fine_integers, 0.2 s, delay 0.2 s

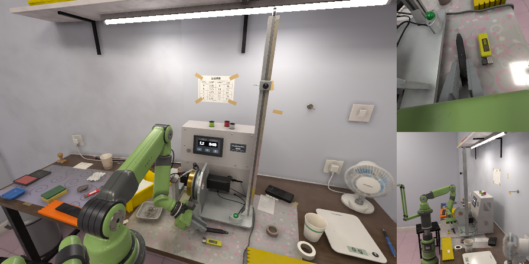R 341 69 12, 65 -48 -59, -60 -80 -1, 16. Camera 45 -399 666, 45 82 -36, 88 -48 0
34116,6918,1227,24450,-8165,12428,1608

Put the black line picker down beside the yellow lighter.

34113,6913,809,24408,-8083,12394,2821
